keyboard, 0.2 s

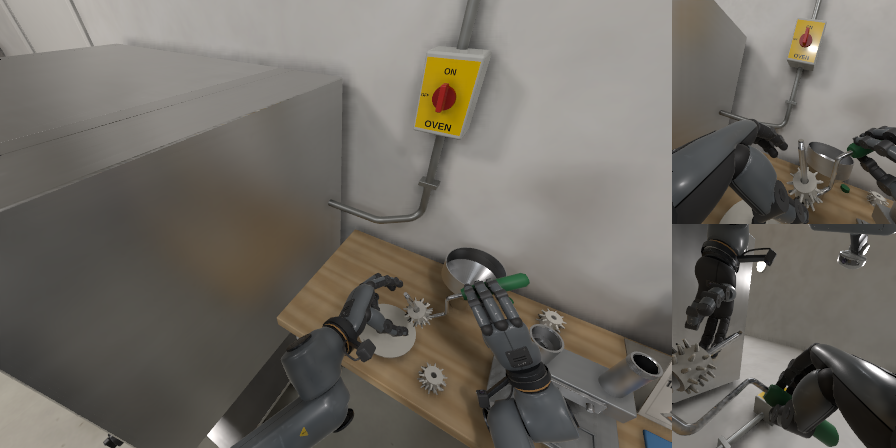R 265 442 328, -14 -15 98, -48 -85 -20, 19, tips 17 25 124, 25 60 124, 6 60 125, -14 60 121. L 125 495 332, 83 51 21, 6 29 -96, 76, tips 17 0 124, 28 -93 125, 6 -93 124, -13 -40 67. Base. Camera 670, 0 64 77, 100 0 0

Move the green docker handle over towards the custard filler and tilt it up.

R> x14 L> a13 r9 s3 z2
